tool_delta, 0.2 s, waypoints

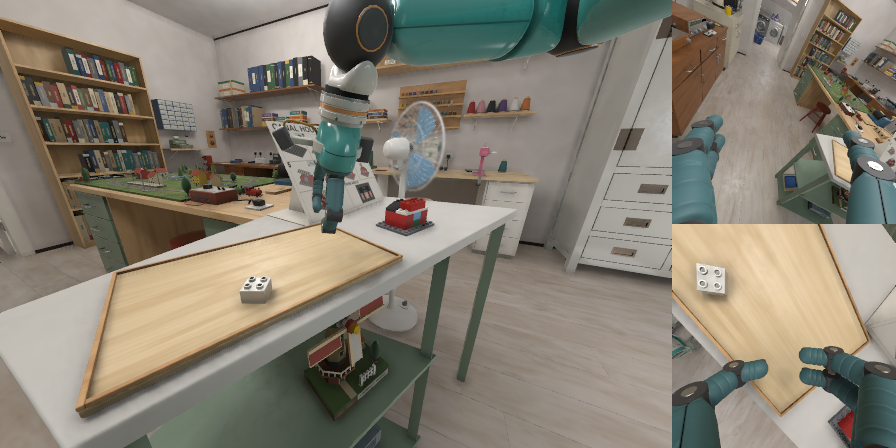R -19 110 343, -18 95 24, -13 -27 95, 29, tips 0 -24 129, 12 22 131, -12 23 131. L -332 -180 -351, -66 37 65, 54 -37 76, 126, tips 0 75 145, 12 -74 147, -12 -74 147. Base. Head -45 19. Camera 200, 0 32 95, 100 0 0

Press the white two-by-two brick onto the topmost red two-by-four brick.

R545464507516494511501t500500500i500500500m500499500 L500499500500499500500 B500500500 E503499
